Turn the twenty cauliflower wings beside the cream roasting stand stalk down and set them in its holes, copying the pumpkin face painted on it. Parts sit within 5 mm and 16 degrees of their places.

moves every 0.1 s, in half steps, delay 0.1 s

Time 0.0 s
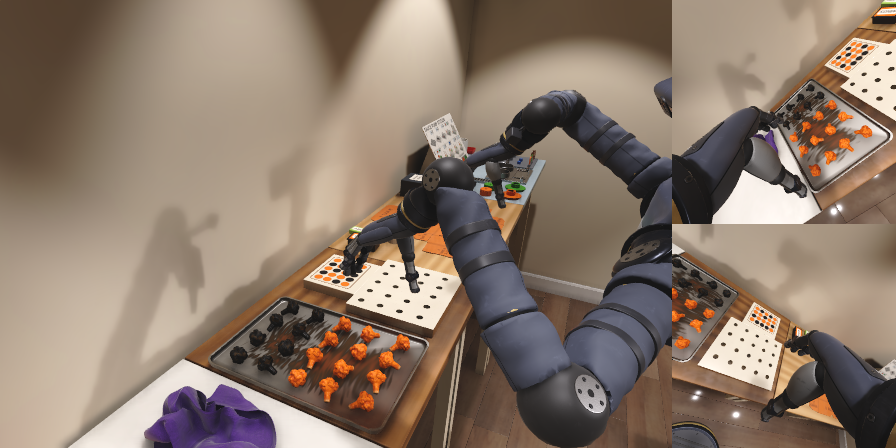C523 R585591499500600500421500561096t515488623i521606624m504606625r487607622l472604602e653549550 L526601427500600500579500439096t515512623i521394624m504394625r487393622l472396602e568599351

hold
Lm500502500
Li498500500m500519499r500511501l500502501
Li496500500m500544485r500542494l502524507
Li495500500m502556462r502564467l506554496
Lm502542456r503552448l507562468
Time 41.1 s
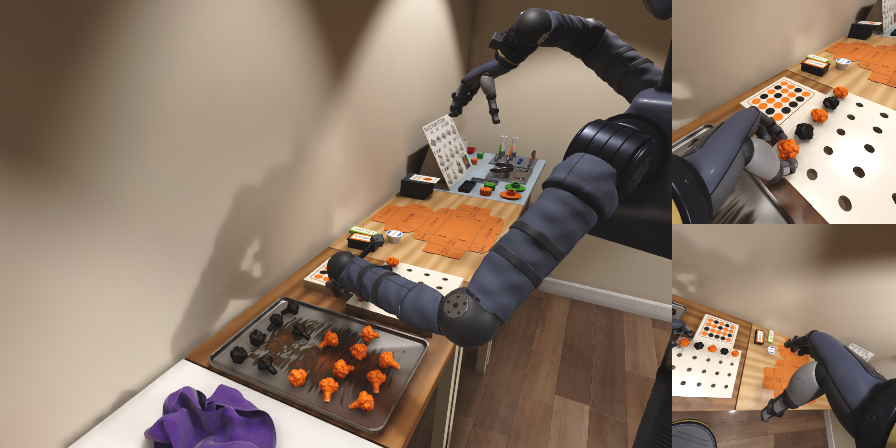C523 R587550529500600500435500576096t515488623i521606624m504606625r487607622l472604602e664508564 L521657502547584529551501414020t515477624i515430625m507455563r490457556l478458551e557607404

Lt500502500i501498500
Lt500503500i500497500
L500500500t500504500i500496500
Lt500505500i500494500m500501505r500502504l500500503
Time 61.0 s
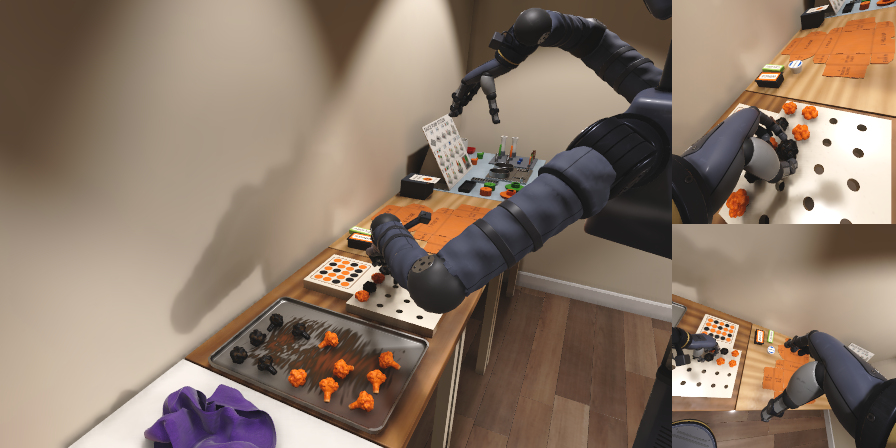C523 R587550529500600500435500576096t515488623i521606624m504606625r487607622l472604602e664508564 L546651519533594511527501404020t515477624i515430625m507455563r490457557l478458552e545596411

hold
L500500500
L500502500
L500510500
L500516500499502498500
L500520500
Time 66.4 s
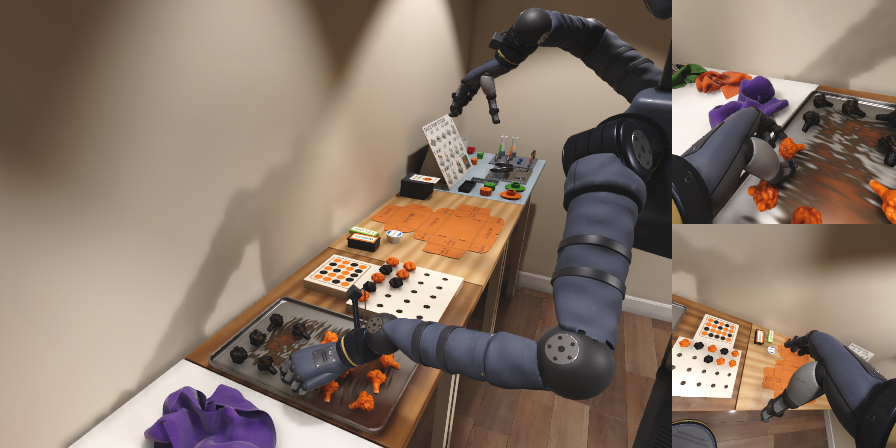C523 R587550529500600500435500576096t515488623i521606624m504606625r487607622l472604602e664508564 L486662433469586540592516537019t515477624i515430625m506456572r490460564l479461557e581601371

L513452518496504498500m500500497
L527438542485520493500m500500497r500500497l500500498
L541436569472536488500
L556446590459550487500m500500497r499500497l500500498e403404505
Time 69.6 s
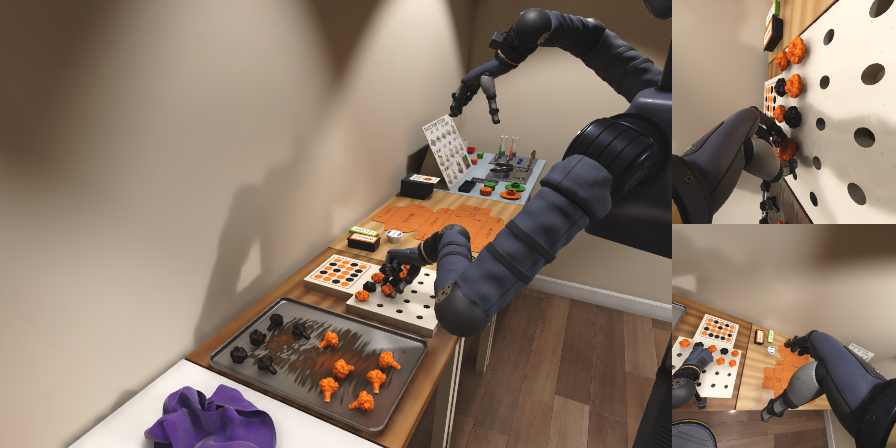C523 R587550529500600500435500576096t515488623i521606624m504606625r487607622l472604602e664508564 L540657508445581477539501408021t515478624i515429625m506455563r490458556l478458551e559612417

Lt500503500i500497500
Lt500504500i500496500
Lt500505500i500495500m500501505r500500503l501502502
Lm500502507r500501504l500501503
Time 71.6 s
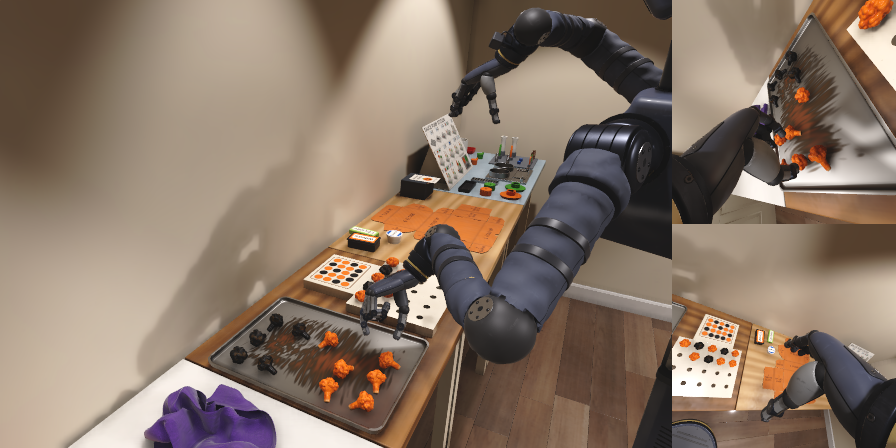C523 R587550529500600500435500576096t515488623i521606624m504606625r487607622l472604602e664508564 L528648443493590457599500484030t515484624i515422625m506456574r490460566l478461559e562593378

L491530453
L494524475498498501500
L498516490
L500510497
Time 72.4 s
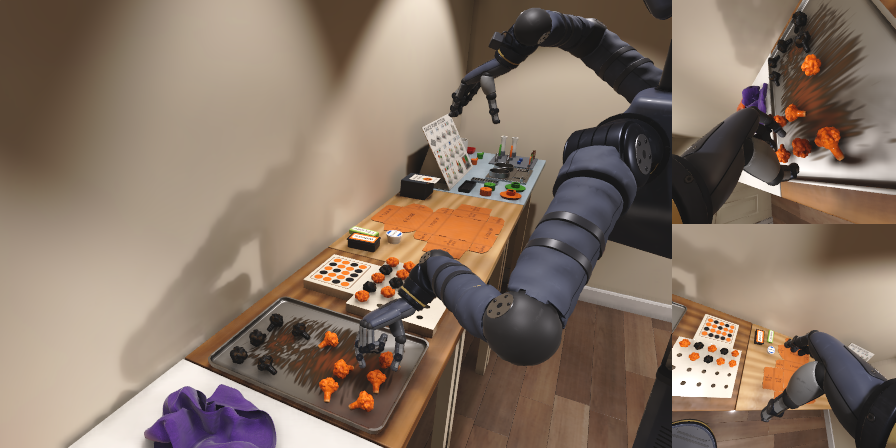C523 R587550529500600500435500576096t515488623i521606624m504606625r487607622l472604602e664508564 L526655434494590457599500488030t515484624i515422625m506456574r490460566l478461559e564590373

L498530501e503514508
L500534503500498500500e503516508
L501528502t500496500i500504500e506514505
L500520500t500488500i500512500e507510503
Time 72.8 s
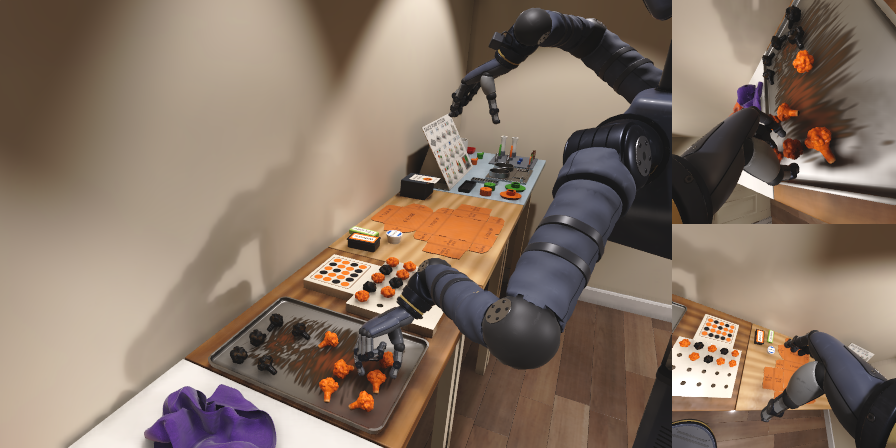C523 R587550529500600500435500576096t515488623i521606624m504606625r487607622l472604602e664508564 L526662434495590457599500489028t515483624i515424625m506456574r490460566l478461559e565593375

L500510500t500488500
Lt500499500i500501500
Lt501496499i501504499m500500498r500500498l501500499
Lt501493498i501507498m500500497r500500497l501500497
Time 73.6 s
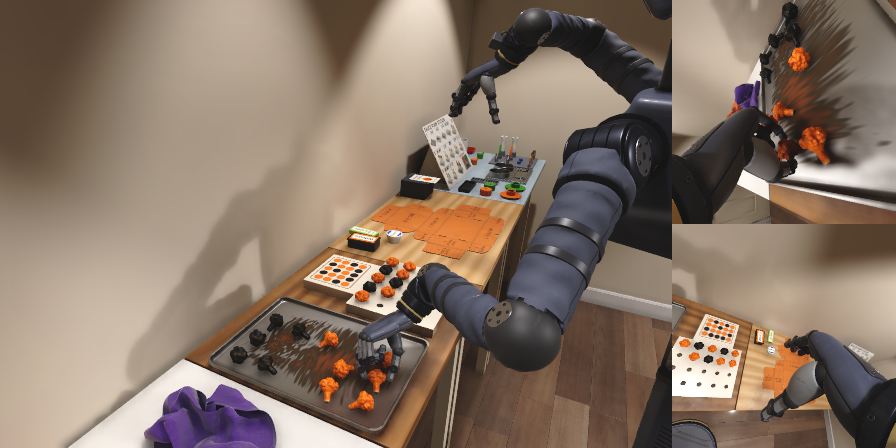C523 R587550529500600500435500576096t515488623i521606624m504606625r487607622l472604602e664508564 L526659435495591458599500489020t515477624i516429625m506456569r490460562l479460556e565593375

L504438537525494497500m500500497r500500497l501499498
L508430560545490495500m500500497r500500497l500499498
L513436584561488496500
L514450600568486496500m500500497r500499497l500500498
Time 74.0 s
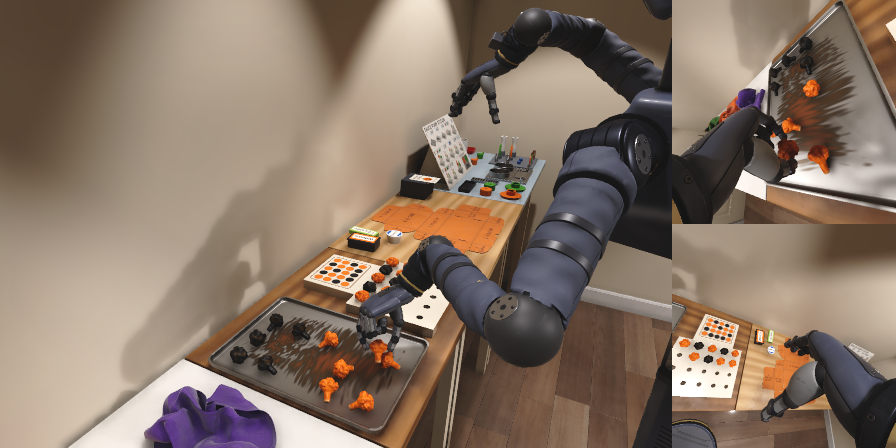C523 R587550529500600500435500576096t515488623i521606624m504606625r487607622l472604602e664508564 L528646451499600492600500497020t515477624i516429625m506456566r490460559l479459553e566592373

L516468609570484499500e539558517
L516482613572484501500m500499497l500499498e551570528
L517498615571484504500e567580536
L516508613569484505500r499499499
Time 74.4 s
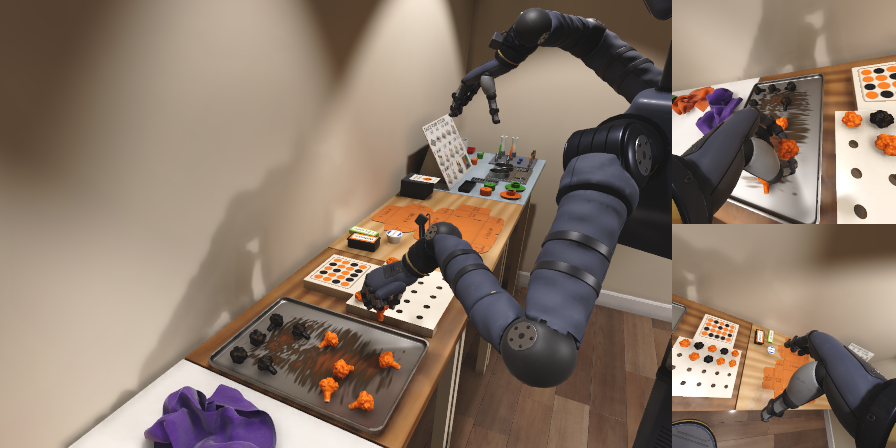C523 R587550529500600500435500576096t515488623i521606624m504606625r487607622l472604602e664508564 L530642474497593537600500507020t515477624i516429625m506455563r490459557l478459551e576606379

L517520601555488505500
L514530583540492504500
L510536559522496504500r500498499
L507534537
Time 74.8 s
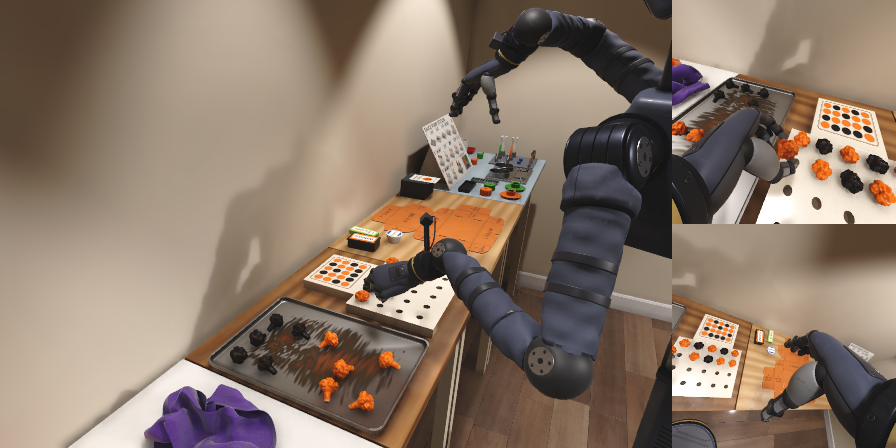C523 R588550529500600500435500576096t515488623i521606624m504606625r487607622l472604602e664508564 L533647493491577564599499514020t515477624i516429625m506455563r490458556l478458551e589619390

L503526515
L501516504
hold
hold
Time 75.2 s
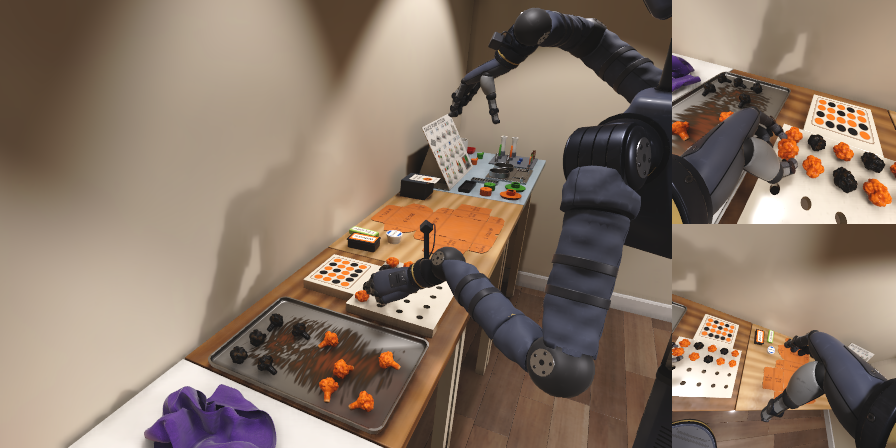C523 R587550529500600500435500576096t515488623i521606624m504606625r487607622l472604602e664508564 L533651495491576564599500514020t515477624i516429625m506455563r490457556l478458551e591621392

hold
L500508500
L500518500e500500500
L503522500e500502500
L502520499
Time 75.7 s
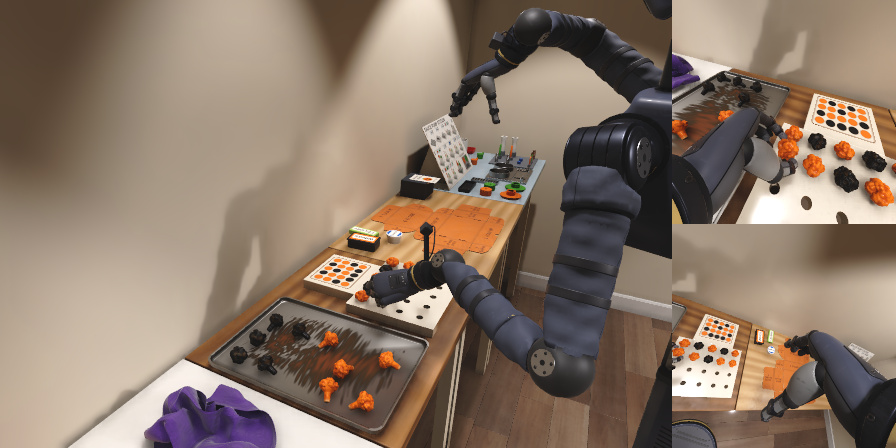C523 R587550529500600500435500576096t515488623i521606624m504606625r487607622l472604602e664508564 L533653495491576564599500514020t515477624i516429625m506455563r490457556l478458551e591621392

L500516500
L500514500t500494499i500506499
L501510502t500498500i500502500
L500508500t500501500i500499500
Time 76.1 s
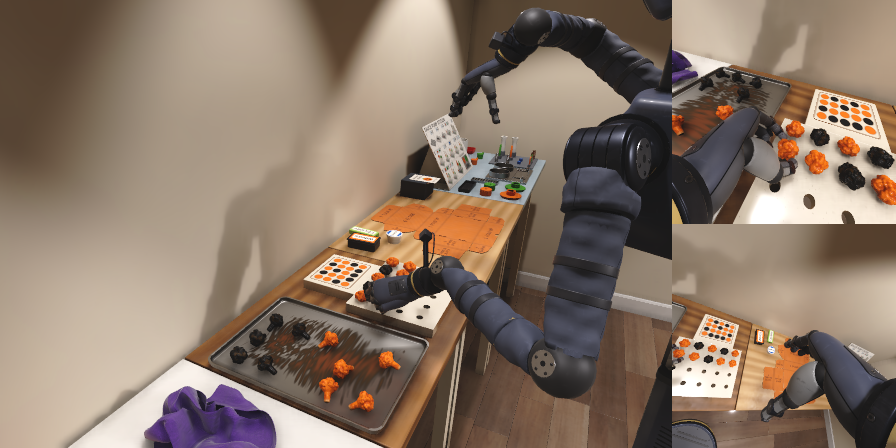C523 R587550529500600500435500576096t515488623i521606624m504606625r487607622l472604602e664508564 L533657495491576564599500514020t515477624i515429625m506455563r490457556l478458551e592622393

Lt500502500i500498500
Lt500503500i500497500
Lt500504500i500496500
hold
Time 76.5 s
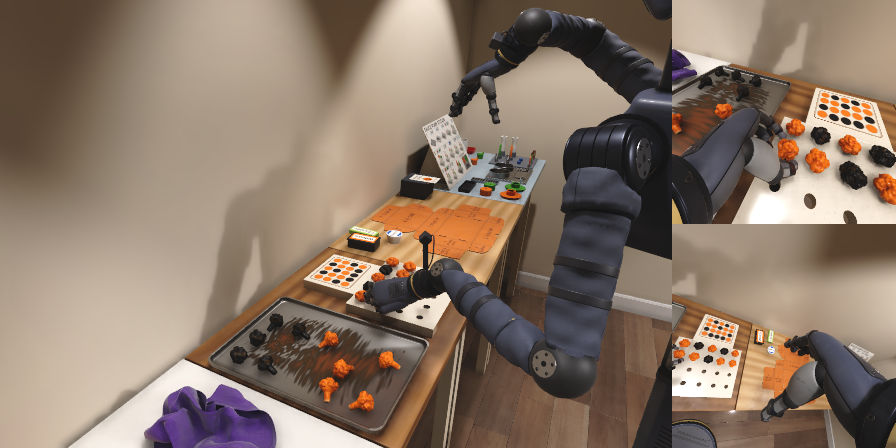C523 R587550529500600500435500576096t515488623i521606624m504606625r487607622l472604602e664508564 L533658495491576564599500514024t515480624i515426625m506455563r490457556l478458551e592622393

Lt500503500m500501505r500501502l500501501
L500498500t500502500i500498500m500502507r500502506l500502505
L497482500499498498500t500502500m500501509r500502504l500501504
L490460497496496498500m500500506r500501507l500501503
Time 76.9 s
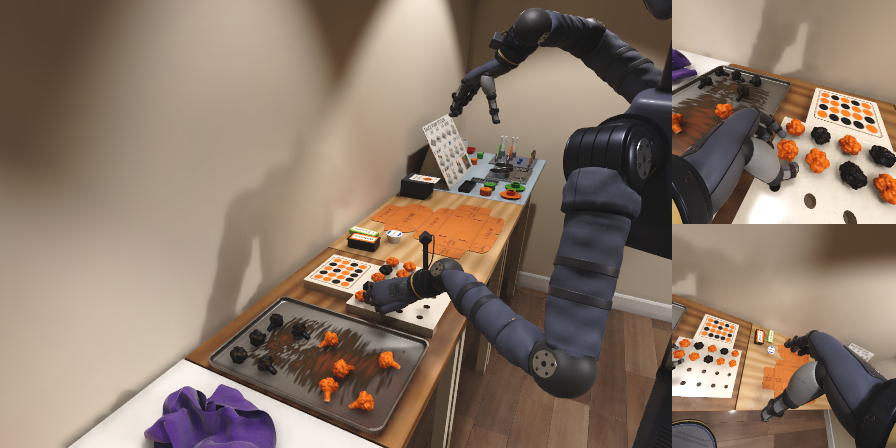C523 R587550529500600500435500576096t515488623i521606624m504606625r487607622l472604602e664508564 L533657495491577564599500514029t515483624i515423625m506457568r490459559l478460554e592622393

L471444491484486494500m500499504r500501505l501502503
L450440481468474489500r500501505e438502558
L427450476456464479500r500500502l501501503e419500589
L410466470452460473500m500500501r500500501e411492609
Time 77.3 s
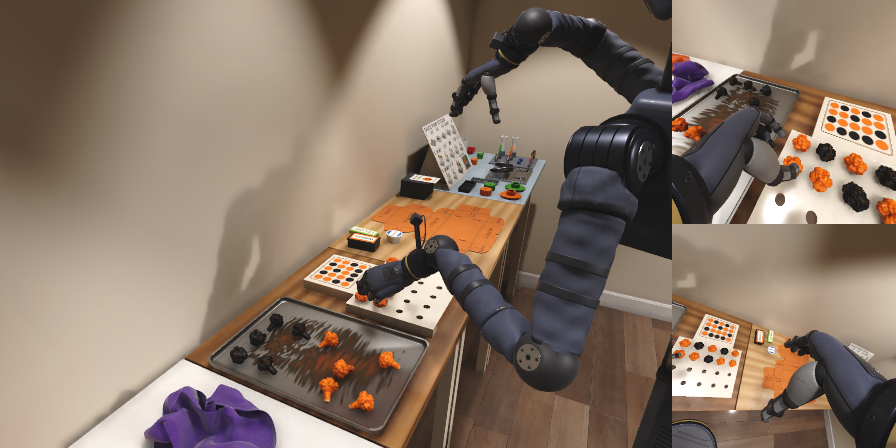C523 R588550529500600500435500576096t515488623i521606624m504606625r487607622l472604602e664508564 L523645491488589545595496532030t515484624i515422625m506456573r490460565l479462558e580622404

L401482467450458467500e410480615
L399494464452458463500l500499501e410464612
L404504465458460461500e419454601
L410512466466464463500
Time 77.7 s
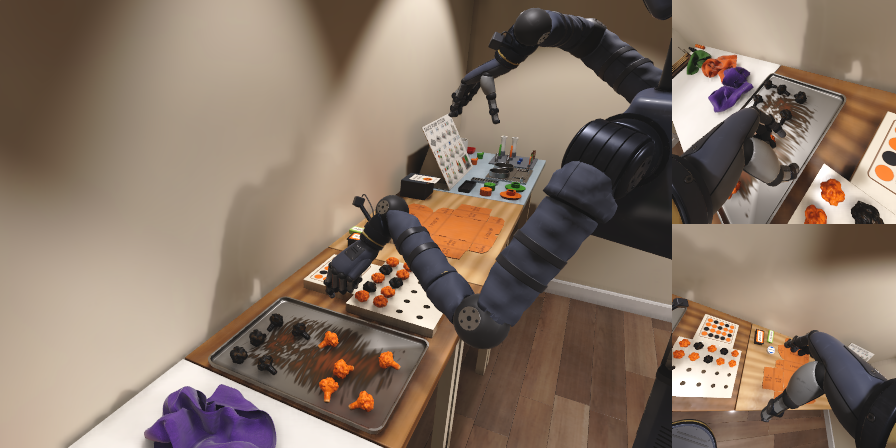C523 R587550529500600500435500576096t515488623i521606624m504606625r487607622l472604602e664508564 L505644483503599514581489558030t515484624i515422625m506456574r490460566l479461559e562615426

L416520468471470466500
L424530468478476472500
L436534472485484479500
L456534480493492490500
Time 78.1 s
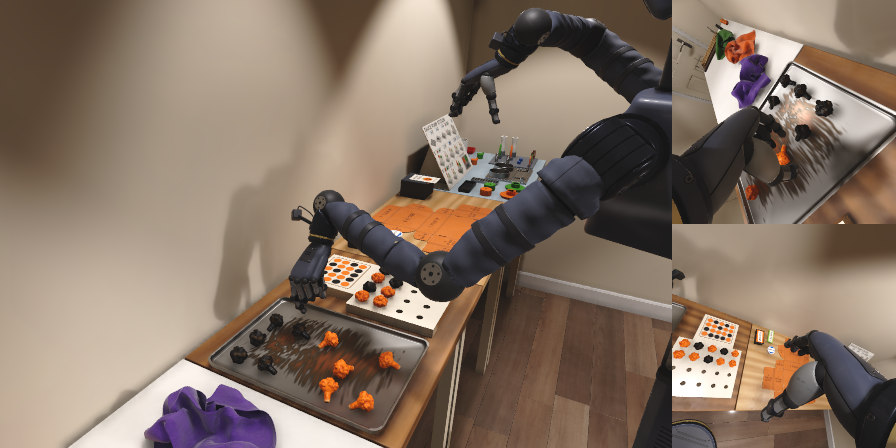C523 R587550529500600500435500576096t515488623i521606624m504606625r487607622l472604602e664508564 L488649475526597499563484576030t515484624i515422625m506456574r490460566l479461559e550603442

L475530488
L490522492
L498512497
hold
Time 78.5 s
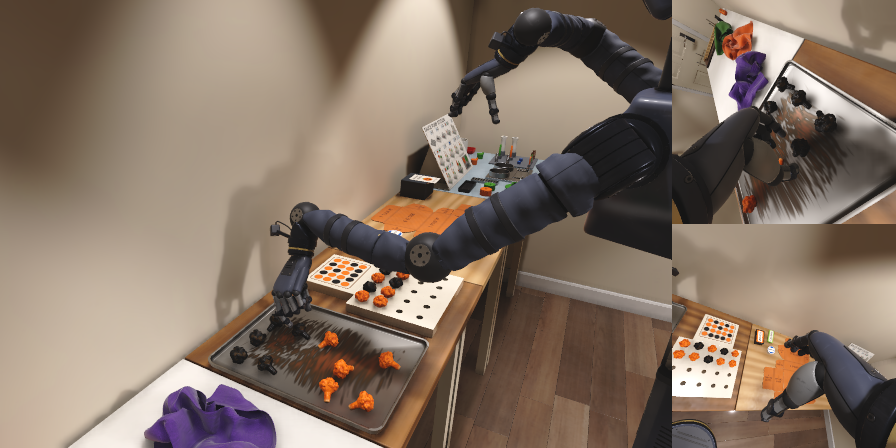C523 R587550529500600500435500576096t515488623i521606624m504606625r487607622l472604602e664508564 L484654473529596497561484578030t515484624i515422625m506456574r490460566l479461559e549601443

hold
hold
L498518501
L498532501
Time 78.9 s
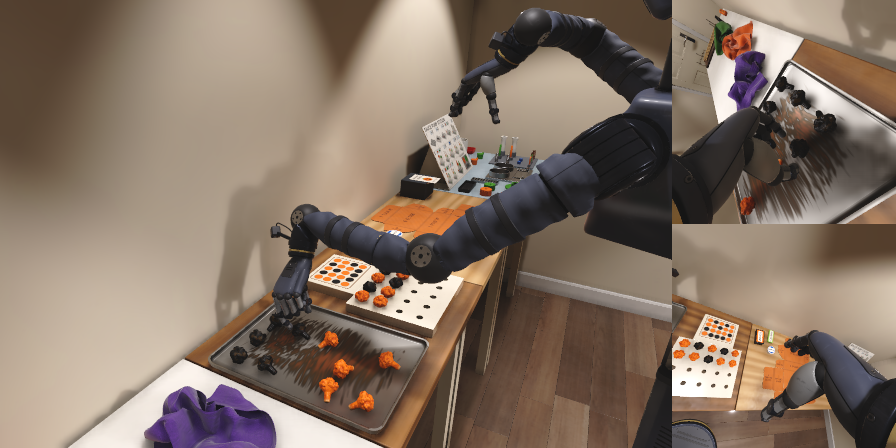C523 R587550529500600500435500576096t515488623i521606624m504606625r487607622l472604602e664508564 L483656473528596497561484578030t515484624i515422625m506456574r490460566l479461559e549601444

L500534503
L500528503t500496500i500504500
L500520500t500488500i500511500
L500510500i500511500
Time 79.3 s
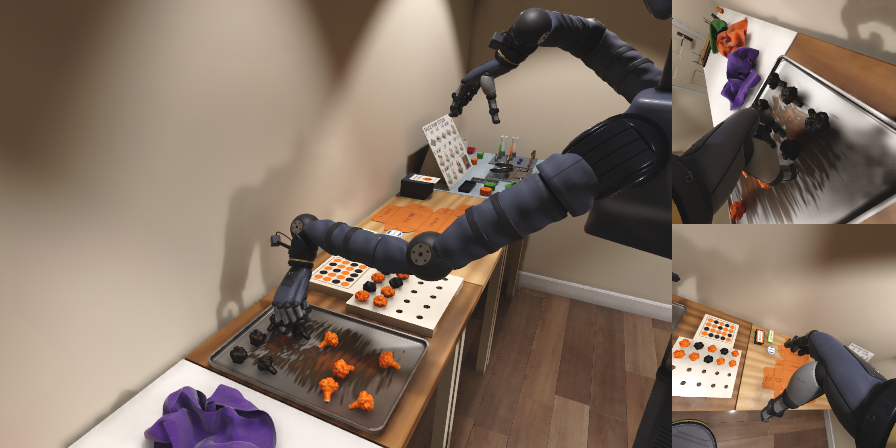C523 R587550529500600500435500576096t515488623i521606624m504606625r487607622l472604602e664508564 L483662473528596497561484578024t515481624i515426625m506456574r490460566l479461559e550601446

Lt500499500i500502500
Lt501497499i501503499m500500499r500500499l500500499
Lt501494498i501506498m500500497r500500497l501500497
hold
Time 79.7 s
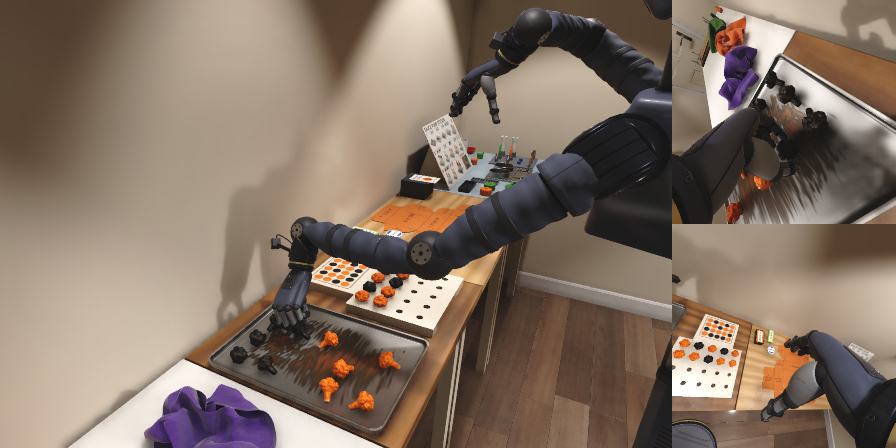C523 R587550529500600500435500576096t515488623i521606624m504606625r487607622l472604602e664508564 L483662473528596497561484578020t515478624i515429625m506456574r490460565l479461559e550601446

L503496500t501492499i501507499m500500497r500500497
L508478504501500502500m500500497r500500497l501500498
L517458510502502503500m500500497l501500498
L541446527506506508500i500508499m500500497r500500497l500500498
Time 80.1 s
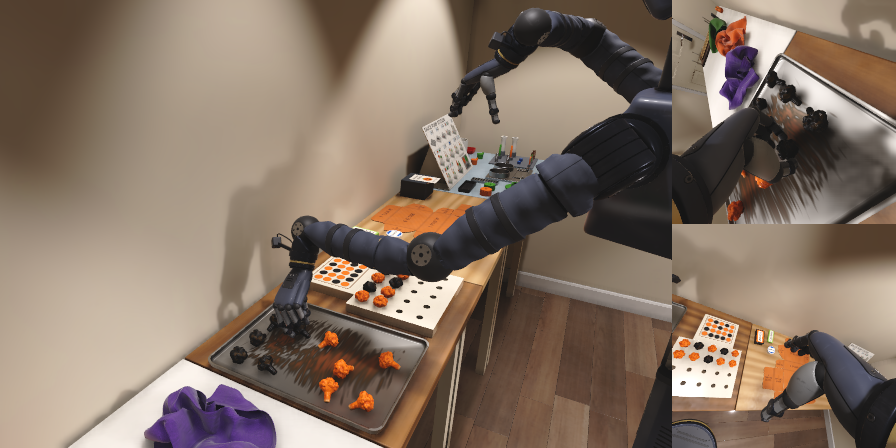C523 R587550529500600500435500576096t515488623i521606624m504606625r487607622l472604602e664508564 L484659474527596498561484577019t515477624i516430625m506456570r490460562l479461556e551603444

L566442542510510517500m500500497r500500497l500500498
L587450554518516526500e548554449
L599460560525522532500m500500497r500499497l500499498
L605470563527524532500
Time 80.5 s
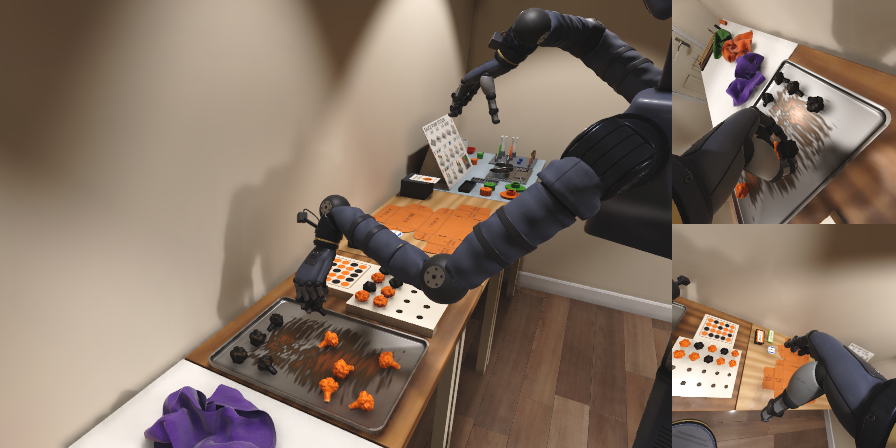C523 R587550529500600500435500576096t515488623i521606624m504606625r487607622l472604602e664508564 L498648484512599506571487569019t515477624i515430625m506456566r490460559l479461553e560614434

L608478566532524531500
L609484568534526530500m500499498r499499499l500499499e564542459
L609490568535528529500e562534459
L606494567538526527500e562530459
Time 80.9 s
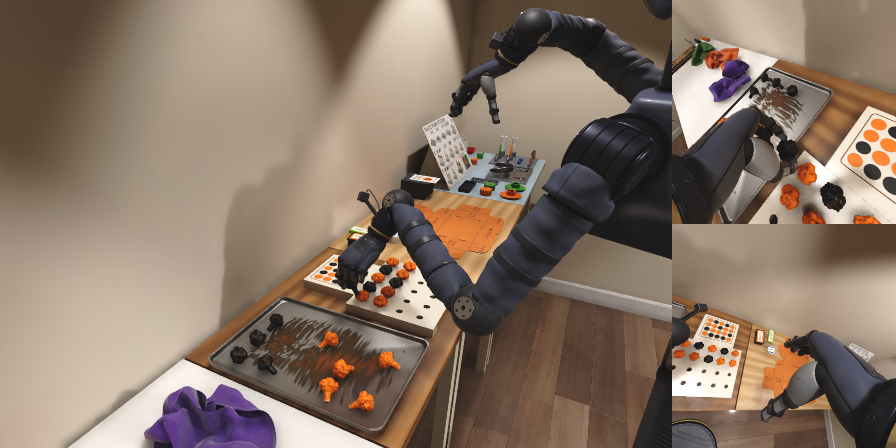C523 R587550529500600500435500576096t515488623i521606624m504606625r487607622l472604602e664508564 L521643499492596528585492552019t515477624i515430625m506455564r490459557l479459552e574623426

L605498566539526524500r500498499l500499499e561526462
L605502566541528523500e558520461
L603508567541530520500e556514461
L603514567542528517500e552512466
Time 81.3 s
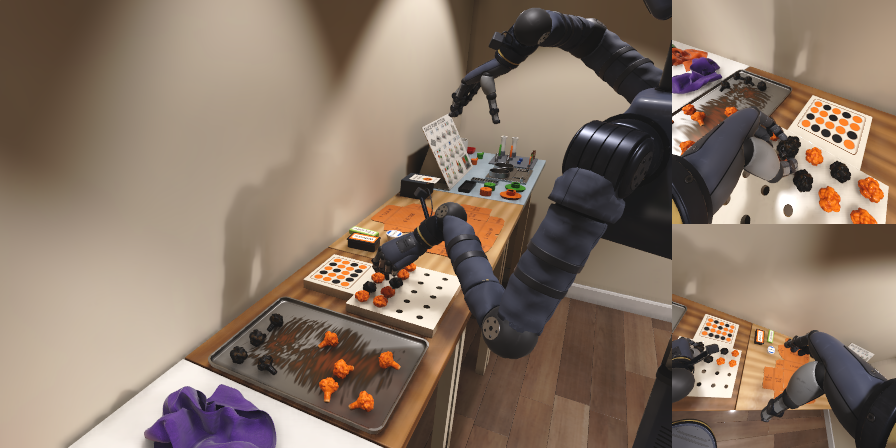C523 R587550529500600500435500576096t515488623i521606624m504606625r487607622l472604602e664508564 L546643517484578560596497529019t515477624i515430625m506455563r490457556l478458551e587628418

L601518563539526514500e546510475
L590524559529520509500e544510496
L573526551516512506500e542510517
L553528536t499492498e532510521
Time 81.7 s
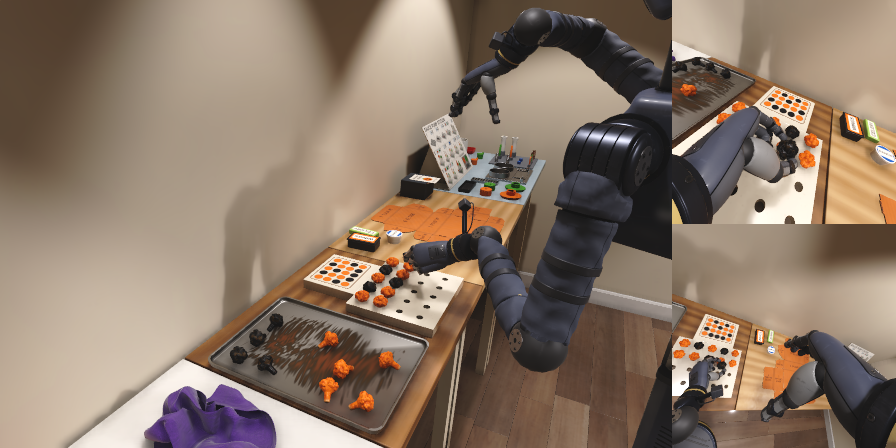C523 R587550529500600500435500576096t515488623i521606624m504606625r487607622l472604602e664508564 L565647530489562577599500515019t515477624i515430625m506455563r490457556l478458551e597630417

L533528523
L516522513502500499500
L506514505
hold
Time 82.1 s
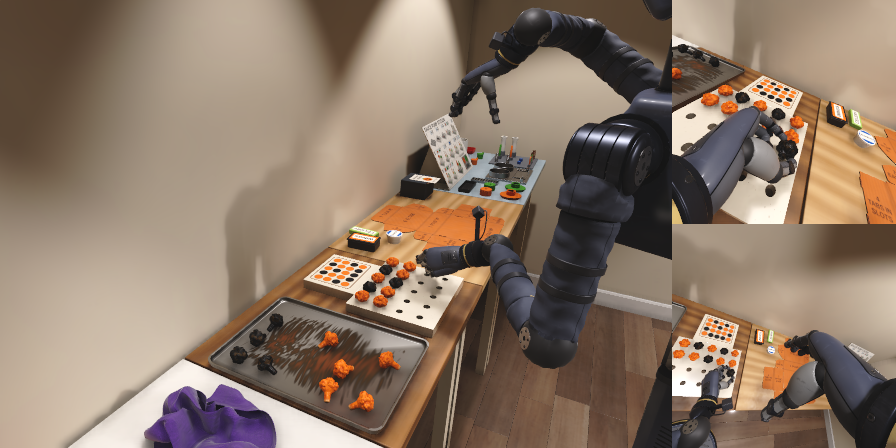C523 R587550529500600500435500576096t515488623i521606624m504606625r487607622l472604602e664508564 L570651534489561578599500514019t514477624i515430625m506455563r490457556l478458551e600631420

hold
hold
L500508500
L500516500497500500500
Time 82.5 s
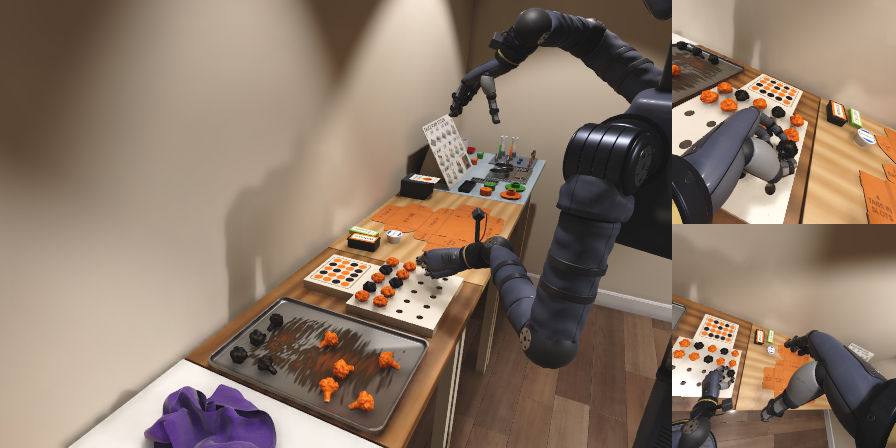C523 R587550529500600500435500576096t515488623i521606624m504606625r487607622l472604602e664508564 L570653534489562578599500514019t514477624i515430625m506455563r490457556l478458551e600631420

L500520500t501493499e493498500
L500518500500500500500e484496499
L499518498e489498498
L499514498t501494499i501506499e496500498
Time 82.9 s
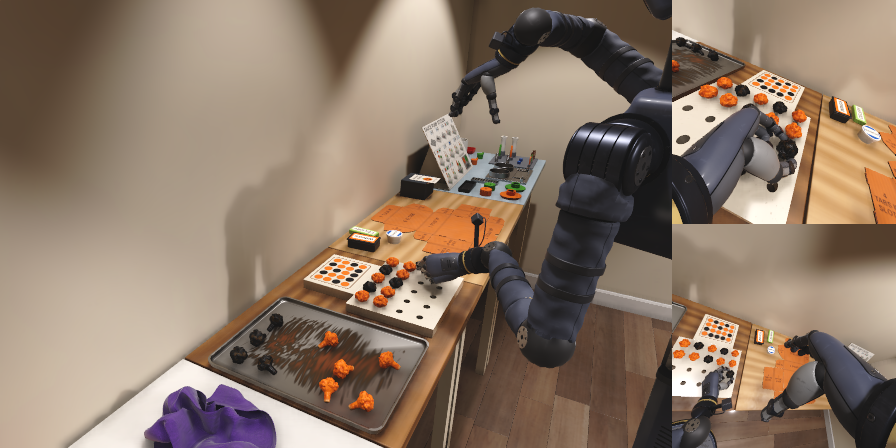C523 R587550529500600500435500576096t515488623i521606624m504606625r487607622l472604602e664508564 L570656534489562578599500514019t514477624i515430625m506455563r490457556l478458551e599631420

L500510500t500498500i500502500
L503508500t500501500i500499500
Lt500502500i500498500
Lt500503500i500497500
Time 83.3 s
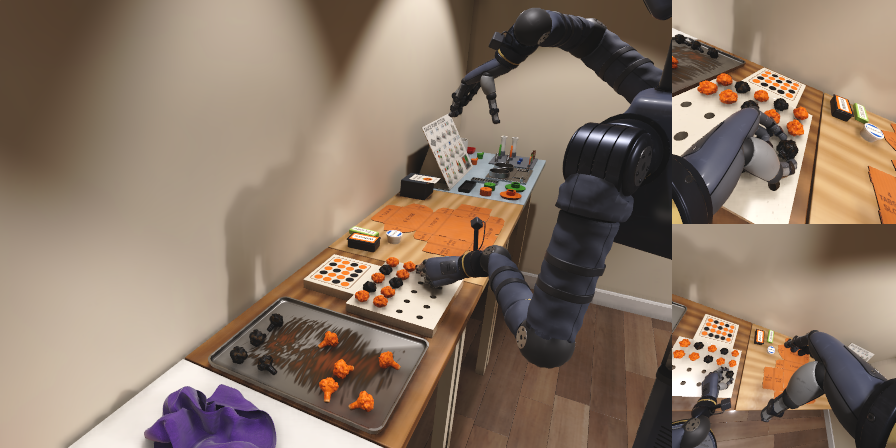C523 R587550529500600500435500576096t515488623i521606624m504606625r487607622l472604602e664508564 L570658534489562578599500514022t514479624i515428626m506455563r490457556l478458551e599631420

Lt500504500i500496500
Lt500505500i500494500m500501505r500502504l500501504
Lt501504500m500500506r500501504l500501503
Lm500500506r500502507l501502506
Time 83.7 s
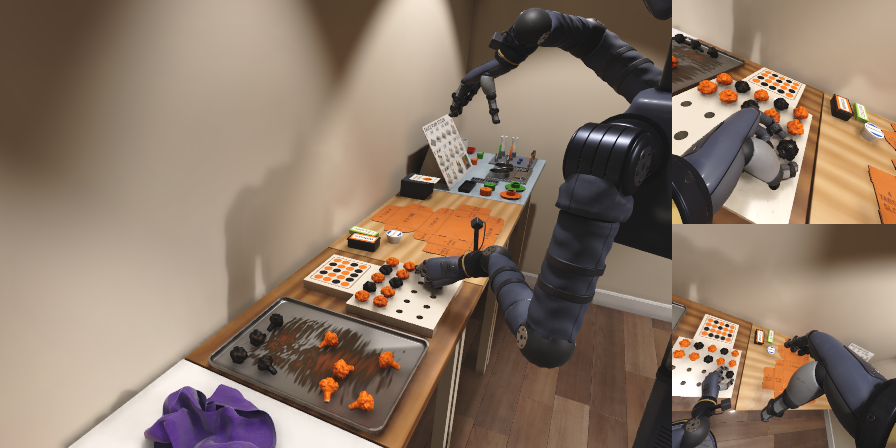C523 R587550529500600500435500576096t515488623i521606624m504606625r487607622l472604602e664508564 L570658534489562578599500514029t514483624i515423626m506456567r490458559l478459553e599631420

L499496498m500500506r500500504l500501504
L493478490m500501505r500500504l500500504
L484460477m500501504r500500502l500500503
L468452454492502499500r500500502e465488464
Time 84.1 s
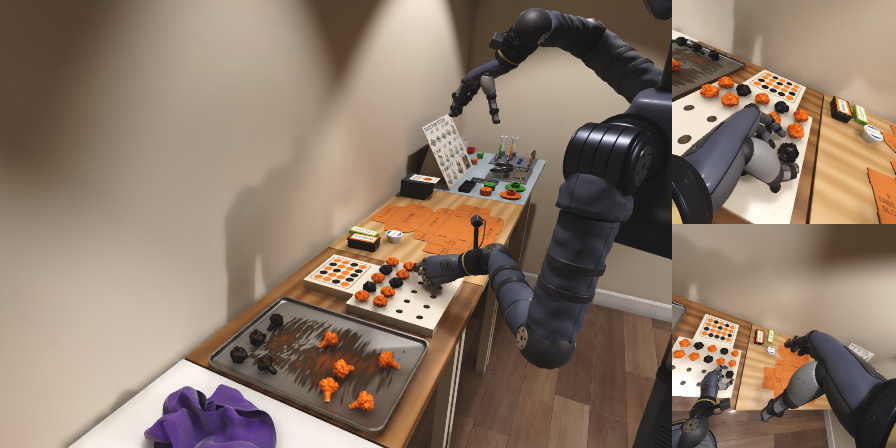C523 R587550529500600500435500576096t515488623i521606624m504606625r487607622l472604602e664508564 L569654532489562578599500514030t515484624i515422626m506456573r490459564l478460558e598630417

L450450430479504498500e444480452
L438456412460508496500r500501501e427470451
L431466402448510495500r500501501e415464459
L428476401443512496500e411456465
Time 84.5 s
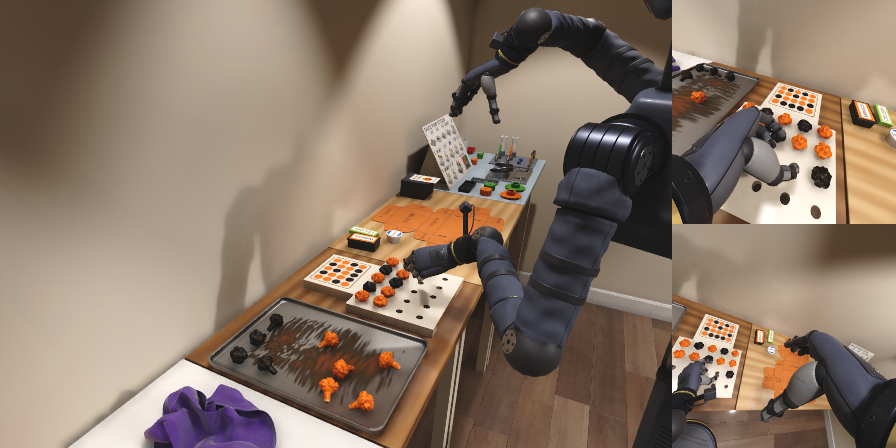C523 R587550529500600500435500576096t515488623i521606624m504606625r487607622l472604602e664508564 L555645510495583555600500508030t515484624i515422626m506457574r490460565l478460559e583624407

L427484400441512495500r500500501e415452469
L427488400439512497500e422448472
L429492399438512499500e428444475
L427498397440512501500e437442473
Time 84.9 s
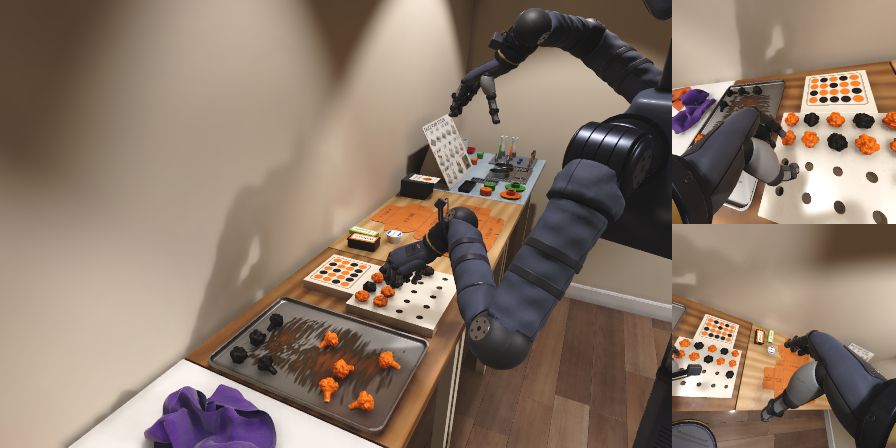C523 R587550529500600500435500576096t515488623i521606624m504606625r487607622l472604602e664508564 L542643490500598520600500500030t515484624i515422626m506457574r490460566l478460559e566613400

L427502400441510503500e446444475
L428504401439510504500
L430508400439512504500
L431512399440512505500
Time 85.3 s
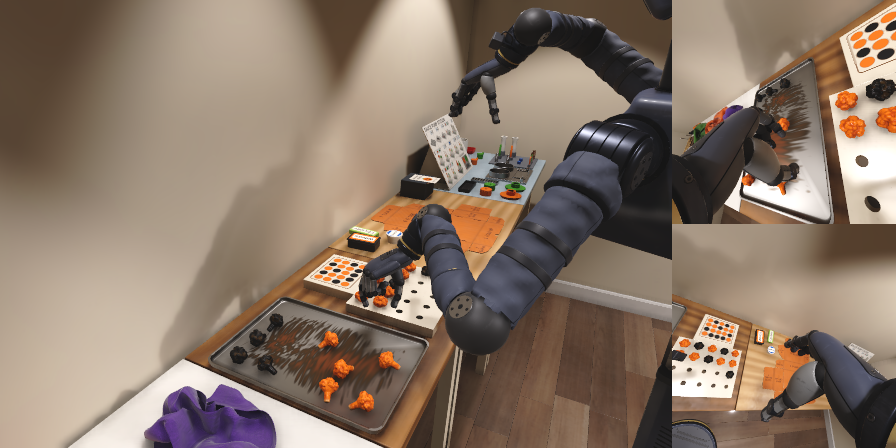C523 R587550529500600500435500576096t515488623i521606624m504606625r487607622l472604602e664508564 L524645463498595470600499490030t515484624i515422626m506457574r490460566l478460559e556601395

L431516399441510507500
L430520398447510508500
L432524401456510507500
L441526409475506506500e490452465
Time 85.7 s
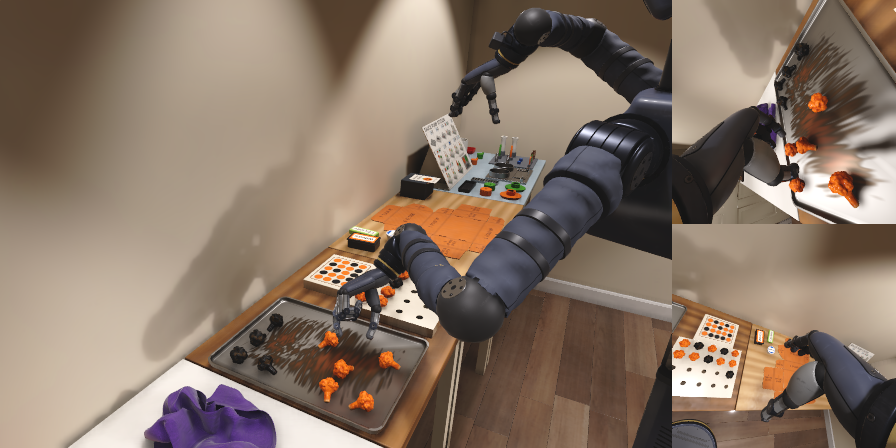C523 R587550529500600500435500576096t515488623i521606624m504606625r487607622l472604602e664508564 L511648442491580440599499484030t515484624i515422626m506457574r490460566l478460559e552592389

L451526424491502504500e493454466
L465524444
L477522465500500500500
L487516482
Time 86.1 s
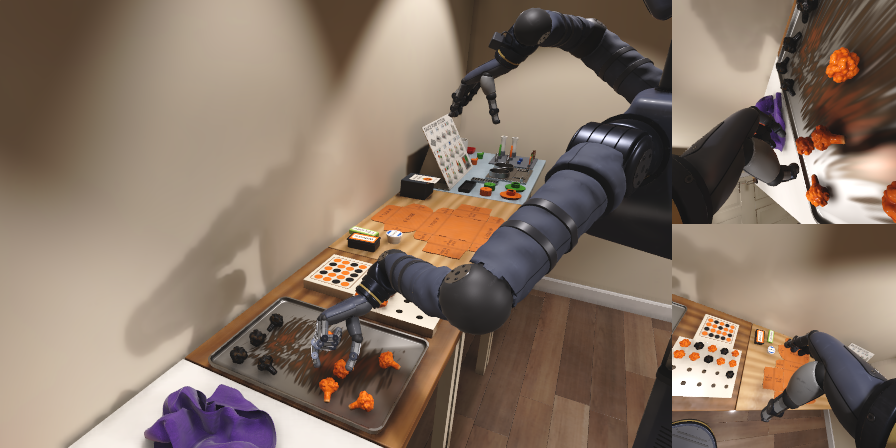C523 R587550529500600500435500576096t515488623i521606624m504606625r487607622l472604602e664508564 L503653429489577437599500483030t515484624i515422626m506457574r490460566l478460559e551585383

L495512493
hold
hold
hold
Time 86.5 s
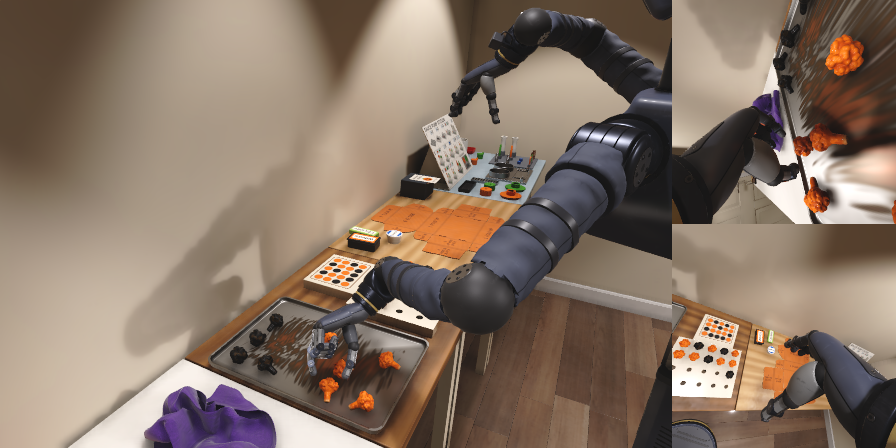C523 R587550529500600500435500576096t515488623i521606624m504606625r487607622l472604602e664508564 L502655428489577437599500483030t515484624i515422626m506457574r490460566l478460559e551585383

hold
L500516500
L500532500500498500500
L500536500
L500530503t500496500i500505500
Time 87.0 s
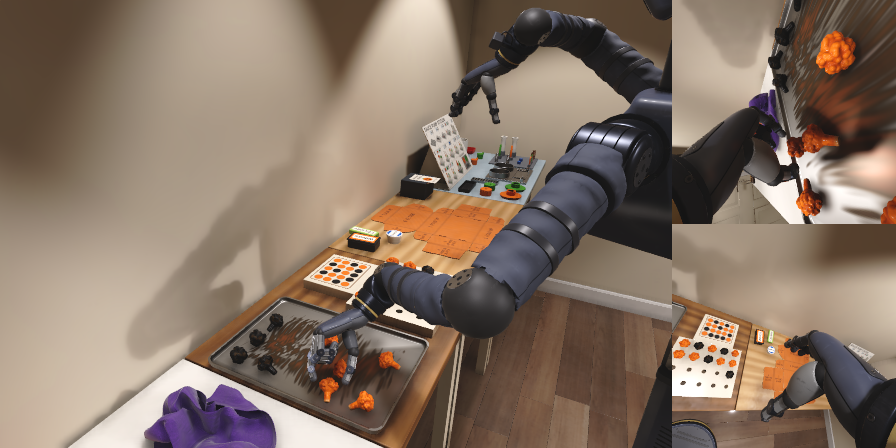C523 R587550529500600500435500576096t515488623i521606624m504606625r487607622l472604602e664508564 L502661428490577437599500484030t515484624i515422626m506457574r490460566l478460559e553589384

L498518501t500488500i500512500
L500508500i500513500
Lt500491500i500506500
Lt501499500i501504499
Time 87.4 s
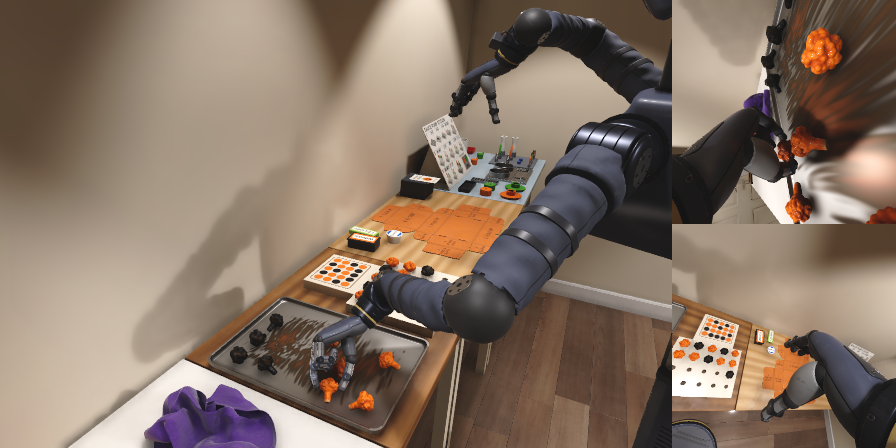C523 R587550529500600500435500576096t515488623i521606624m504606625r487607622l472604602e664508564 L502662429490577437599500484020t515478625i514429626m506457574r490460566l478460559e553590385

Lt501495498i502509497m500500498r500500497l501500498
Lt501494498i502510497m500500497
L501498502t501490498i501510498m500500497r500500497l501500497
L506478508t501489498m500500497r500500497
